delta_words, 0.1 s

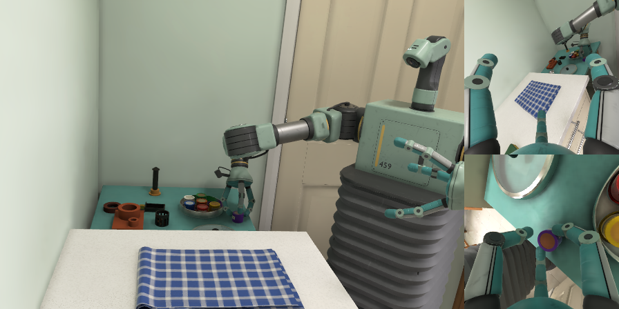R 81 616 1369, 6 82 -57, -9 57 82, 37, tips 0 -24 145, 26 13 146, -24 12 146. L 369 271 849, -80 8 60, 60 3 80, 142, tips 0 82 147, 71 -41 147, -71 -41 147. Base. Camera 1455, 3 29 96, 100 -9 0

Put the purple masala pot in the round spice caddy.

R left 1 up 9 close 15t500500500i494499498m505500498 L right 0 tipaway 0 B500500500
